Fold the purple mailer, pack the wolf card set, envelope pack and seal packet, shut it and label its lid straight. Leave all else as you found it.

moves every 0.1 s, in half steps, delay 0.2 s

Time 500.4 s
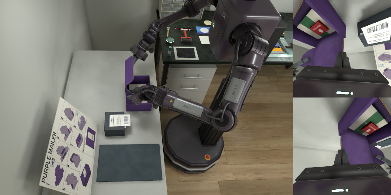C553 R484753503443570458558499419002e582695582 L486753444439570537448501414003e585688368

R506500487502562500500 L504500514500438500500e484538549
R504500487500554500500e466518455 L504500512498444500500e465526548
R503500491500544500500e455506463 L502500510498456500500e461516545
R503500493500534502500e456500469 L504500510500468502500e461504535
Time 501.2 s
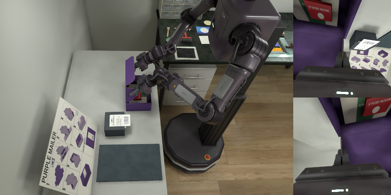C553 R486754499424565506492499400002e576703567 L488753449425565488516501401003e577697383

R526518500500500536500 L528518499498500539500
R526518500500500538500 L526520500498500539500
R525520502500500536500 L524520500500500536500e527544552
R522518500500500536500 L524520500500498536500e545550554
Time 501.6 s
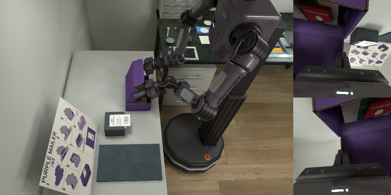C553 R491757500408540505492495400002e575703565 L494756449409540488515504401003e571697388

R520516501499502531500e531528452 L522518500499498533500e547544551
R516514501500502524500e537526454 L518516501500500526500e542534546
R510508500500502514500 L512510500500500514500
L508504501
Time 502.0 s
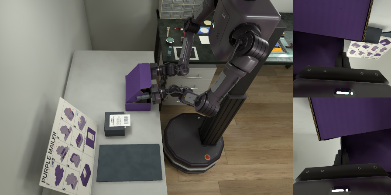C553 R496760500401515505494492400002e581709556 L497760449402515488513507401003e578706400

hold
hold
R500500500502500500523
hold
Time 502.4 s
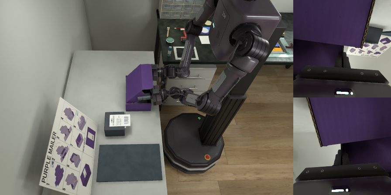C553 R496761500401510505494492400002e584711552 L498761449401511487513507401003e581708403

hold
hold
hold
hold
